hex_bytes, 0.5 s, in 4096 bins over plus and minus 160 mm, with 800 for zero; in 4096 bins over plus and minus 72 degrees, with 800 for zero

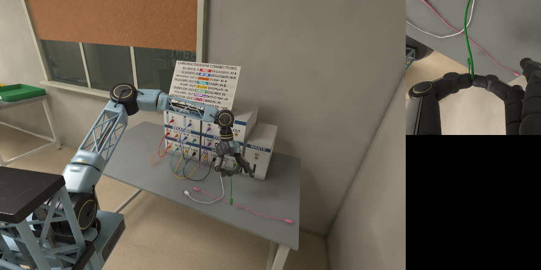R 157 602 777, 15 95 -27, 97 -9 22, 0, tips 0 -12 157, 30 95 176, 0 5 159, -30 95 176. Base. Camera 774, 2 45 89, 100 -4 0

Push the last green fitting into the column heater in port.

87BA4B8CC6E788549BFFA800800800800800800800800800800800800800800800
